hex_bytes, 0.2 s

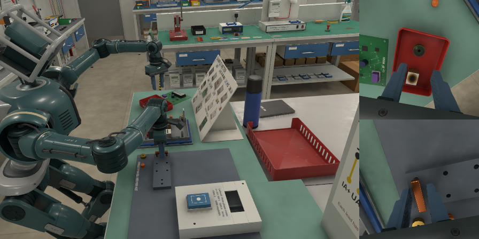R -102 667 884, 0 100 0, 7 0 -100, 25. L -140 569 1327, 0 100 -1, -79 -1 -61, 38. Base. Camera 710, -2 51 86, 100 5 0

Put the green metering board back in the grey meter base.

7FF800805800800800FFF800800800800800800A7E800800800
